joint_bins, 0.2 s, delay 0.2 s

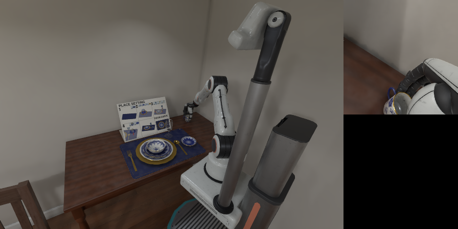R joints 40 42 85 32 26 -61, 674 -415 42, 1 0 -100, 96 -29 1, 47, tips 21 31 177, 30 99 178, 5 99 178, -17 94 173, -39 97 155. Torso joints 453. Base. Camera -213 643 770, 65 -61 -46, -67 -74 4

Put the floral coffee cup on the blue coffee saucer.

127 122 128 106 136 148 61 128 128 128 128 128 128 128 128 128 128 128 128 128 128 128 128 128 128 128
